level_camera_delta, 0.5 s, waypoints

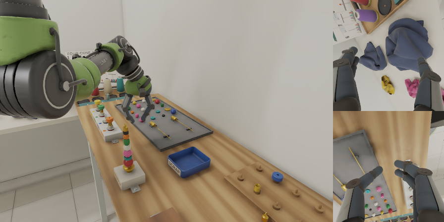R -101 314 656, -7 100 -4, -93 -8 -37, 25, tips 0 -21 146, 12 21 146, -12 21 147. L -646 271 1029, -5 83 56, -10 55 -83, 126, tips 0 75 145, 12 -74 147, -12 -74 147. Base. Camera 419, 0 40 92, 100 -1 0

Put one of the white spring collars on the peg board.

R360504603501477501501t500500500i500501500m500500500 L500500500500500500500 B500500500
